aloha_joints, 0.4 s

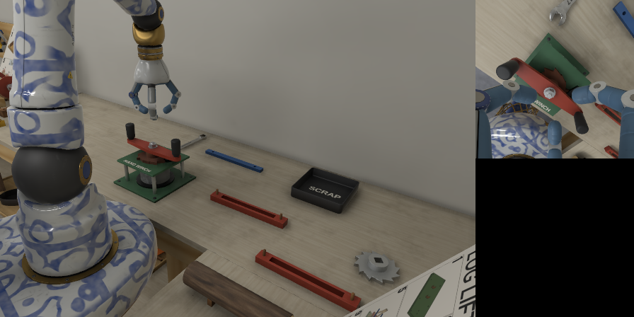R joints -45 11 -12 109 3 61 99, 390 224 182, 1 1 -100, 39 -92 0, 47, tips 0 -32 133, 27 15 133, -28 16 132. Torso joints 534. Base. Camera -86 -556 517, 63 63 -46, 71 -70 3
[-0.782, 0.185, -0.209, 1.895, 0.046, 1.058, 1.726, 0.33, 0.000, -0.032, 0.133, 0.027, 0.015, 0.133, -0.028, 0.016, 0.132, 0.534, 0.000, 0.000, 0.000]

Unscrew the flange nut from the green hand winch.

[-0.821, 0.144, -0.247, 2.024, 0.042, 0.981, 2.180, 0.34, 0.000, -0.032, 0.132, 0.027, 0.016, 0.133, -0.028, 0.016, 0.132, 0.534, 0.000, 0.000, 0.000]
